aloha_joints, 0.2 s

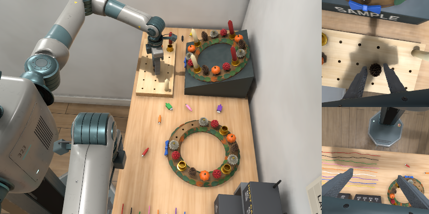R joints 115 30 -73 119 -56 104 -84, 412 -101 378, 0 0 -100, 0 100 0, 128. L joints 76 93 -85 109 -92 81 37, 412 606 57, 0 -1 -100, 35 -94 1, 47. Torso joints 736. Base. Camera 578 -341 1091, -9 57 -82, 99 14 -1
[1.320, 1.622, -1.480, 1.906, -1.608, 1.413, 0.647, 0.37, 1.999, 0.524, -1.268, 2.075, -0.981, 1.810, -1.460, 1.00, 0.736, 0.000, 0.000, 0.000]

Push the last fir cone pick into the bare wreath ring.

[1.308, 1.622, -1.489, 1.907, -1.616, 1.390, 0.649, 0.37, 1.999, 0.524, -1.268, 2.076, -0.980, 1.810, -1.460, 1.00, 0.736, 0.000, 0.000, 0.000]
